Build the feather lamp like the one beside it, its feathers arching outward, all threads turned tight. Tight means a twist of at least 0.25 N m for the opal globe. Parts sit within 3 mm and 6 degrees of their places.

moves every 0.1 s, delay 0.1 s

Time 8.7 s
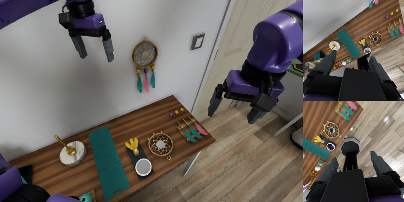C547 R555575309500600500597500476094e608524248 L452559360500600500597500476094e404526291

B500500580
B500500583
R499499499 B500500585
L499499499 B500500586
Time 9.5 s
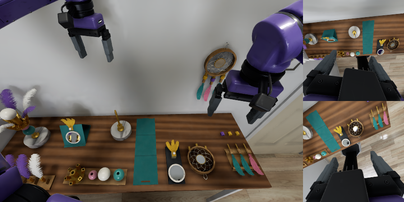C547 R555575309500600500597500476094e608524249 L452559359500600500597500476094e404526290

L500500499 B500500579
B500500575
B500500570
B500500564
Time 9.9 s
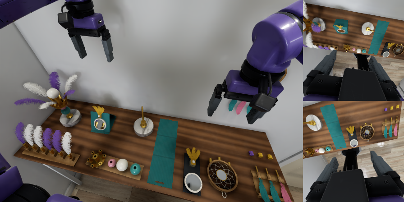C547 R555575309500600500597500476094e609524248 L452559359500600500597500476094e404526291

B500500557
B500500551
R501500499 L502500500 B500500543
B500500536
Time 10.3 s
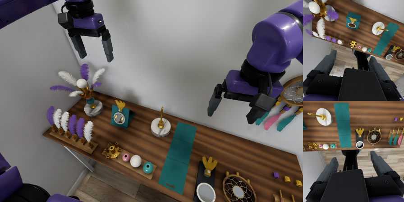C547 R555575309500600500597500476094e609524247 L452559359500600500597500476094e405526292

R502500499 B500500527
B500500519
B500500510
L502499500
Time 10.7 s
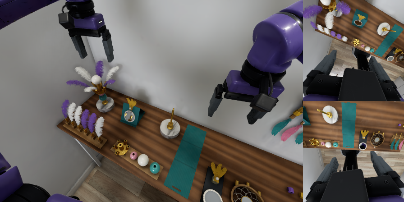C547 R555575309500600500597500476094e610524245 L453559360500600500597500476094e406526293

hold
hold
hold
hold
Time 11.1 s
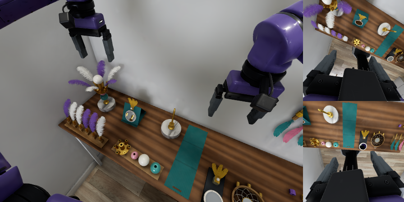C547 R555575309500600500597500476094e609524245 L453559360500600500597500476094e406526293

L505508501499497500460
L512517501497493501460
L523533503495486501460
L532545504493481501480
